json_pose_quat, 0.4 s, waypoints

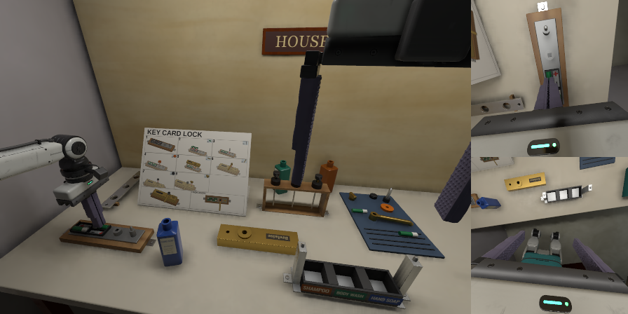R 372 -11 393, 0 0 -100, 0 -100 0, 128. L 390 628 50, -1 0 -100, -96 -29 1, 2. Base. Camera 152 39 518, 81 38 -45, 43 -90 0
{"right": {"position": [0.372, -0.011, 0.393], "rotation": [0.000, -1.000, 0.000, 0.000], "gripper": 0.128}, "left": {"position": [0.390, 0.628, 0.050], "rotation": [0.003, 0.802, -0.597, -0.001], "gripper": 0.002}, "base": [0.000, 0.000, 0.000]}

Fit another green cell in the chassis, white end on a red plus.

{"right": {"position": [0.373, -0.011, 0.392]}, "left": {"position": [0.410, 0.590, 0.116], "rotation": [-0.001, 0.769, -0.639, 0.002], "gripper": 0.042}}
